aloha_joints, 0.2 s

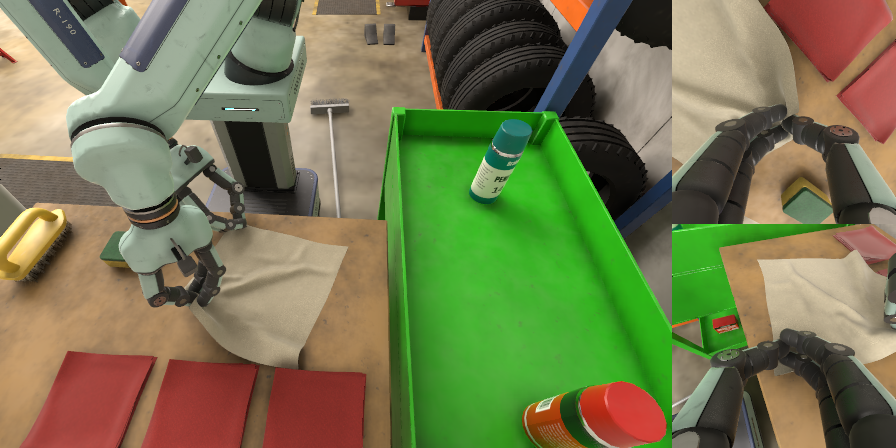R joints -37 55 -9 124 141 35 -102, 489 191 828, 30 64 -70, 91 -43 0, 0, tips 0 -4 173, 15 4 176, -15 3 175. L joints 15 48 29 97 136 -56 21, 662 172 854, 16 -3 -99, 74 -66 15, 0, tips 0 9 176, 15 -4 179, -15 -5 179. Torso joints 491. Camera 871 433 1345, -60 -6 -80, -8 100 -2
[0.255, 0.829, 0.503, 1.695, 2.368, -0.969, 0.364, 0.00, 0.000, 0.009, 0.176, 0.015, -0.004, 0.179, -0.015, -0.005, 0.179, -0.654, 0.959, -0.152, 2.164, 2.459, 0.603, -1.789, 0.00, 0.000, -0.004, 0.173, 0.015, 0.004, 0.176, -0.015, 0.003, 0.175, 0.491]

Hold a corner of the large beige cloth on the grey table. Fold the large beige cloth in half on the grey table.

[0.247, 0.743, 0.464, 1.815, 2.289, -0.837, 0.521, 0.00, 0.000, -0.018, 0.161, 0.015, 0.018, 0.166, -0.015, 0.019, 0.166, -0.651, 0.973, -0.151, 2.163, 2.457, 0.607, -1.791, 0.00, 0.000, 0.017, 0.161, 0.015, -0.014, 0.167, -0.015, -0.015, 0.167, 0.490]
